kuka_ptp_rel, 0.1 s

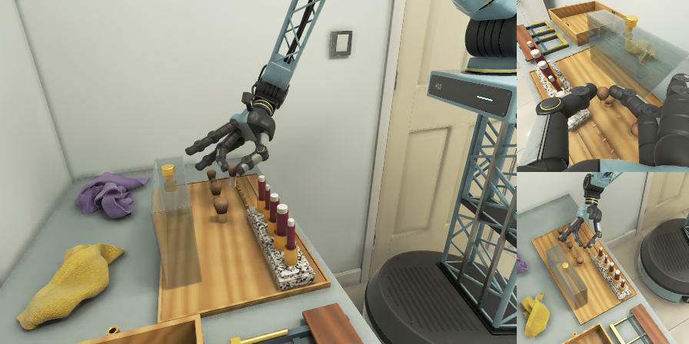R joints -23 56 -30 109 -68 -76 119, 771 205 145, 36 80 -48, 91 -41 0, 18, tips 0 -22 176, 30 113 167, 0 20 178, -30 112 167. Torso joints 573. Base. Camera 697 876 417, 2 -92 -40, -100 -1 -4

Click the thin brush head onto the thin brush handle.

PTP_REL {A1 -2.52, A2 -2.13, A3 0.97, A4 3.49, A5 4.56, A6 2.29, A7 -1.09}
GRIP(3.0)
